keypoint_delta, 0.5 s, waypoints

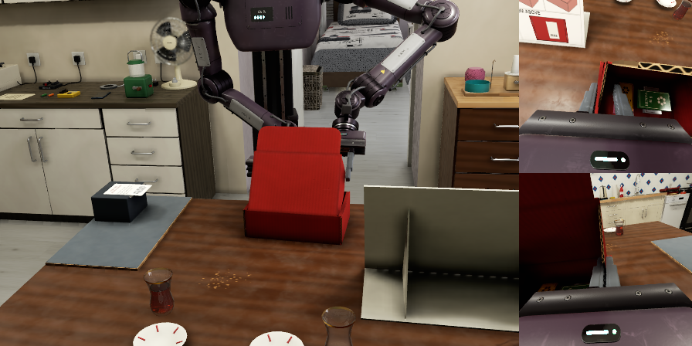R -33 543 1358, -29 11 -95, -96 1 29, 2. L 180 513 1308, -18 68 -71, -97 -2 23, 26. Base. Camera 658, -2 35 93, 100 5 0

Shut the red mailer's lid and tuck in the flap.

R500500500496500501505500499 L510472526
